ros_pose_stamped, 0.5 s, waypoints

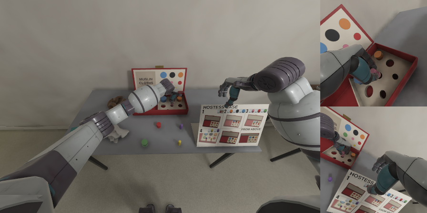R 541 -346 334, 3 0 -100, 100 -6 3, 59, tips 21 18 153, 30 98 155, 5 98 155. L 782 -108 82, -1 0 -100, -91 41 0, 14, tips 21 -39 153, 30 -73 155, 6 -72 154. Base. Head 0 48. Camera 127 0 732, 67 0 -74, 0 -100 0
right_pose: {position: {x: 0.5409, y: -0.3458, z: 0.3336}, orientation: {x: 0.729, y: 0.684, z: 0.009, w: 0.010}}
right_gripper: {position: 0.0595}
right_thumb: {thumb_x: 0.0210, thumb_y: 0.0180, thumb_z: 0.1535}
right_index: {index_x: 0.0300, index_y: 0.0976, index_z: 0.1546}
right_middle: {middle_x: 0.0054, middle_y: 0.0980, middle_z: 0.1547}
left_pose: {position: {x: 0.7822, y: -0.1079, z: 0.0818}, orientation: {x: 0.545, y: -0.839, z: -0.001, w: 0.003}}
left_gripper: {position: 0.0139}
left_thumb: {thumb_x: 0.0212, thumb_y: -0.0385, thumb_z: 0.1530}
left_index: {index_x: 0.0297, index_y: -0.0731, index_z: 0.1546}
left_middle: {middle_x: 0.0058, middle_y: -0.0725, middle_z: 0.1540}
base: {forward: 0.0000, left: 0.0000, turn_left: 0.000}
head: {pan: 0.000, tilt: 0.837}

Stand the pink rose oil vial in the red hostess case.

right_pose: {position: {x: 0.5409, y: -0.3461, z: 0.3335}, orientation: {x: 0.729, y: 0.684, z: 0.009, w: 0.010}}
right_gripper: {position: 0.0599}
right_thumb: {thumb_x: 0.0209, thumb_y: 0.0181, thumb_z: 0.1535}
right_index: {index_x: 0.0299, index_y: 0.0980, index_z: 0.1545}
left_pose: {position: {x: 0.7823, y: -0.1076, z: 0.0779}, orientation: {x: 0.545, y: -0.839, z: 0.001, w: 0.002}}
left_gripper: {position: 0.0004}
left_thumb: {thumb_x: 0.0221, thumb_y: -0.0456, thumb_z: 0.1512}
left_index: {index_x: 0.0300, index_y: -0.0673, index_z: 0.1528}
left_middle: {middle_x: 0.0059, middle_y: -0.0701, middle_z: 0.1531}
base: {forward: -0.0001, left: -0.0001, turn_left: 0.000}
head: {pan: 0.002, tilt: 0.836}
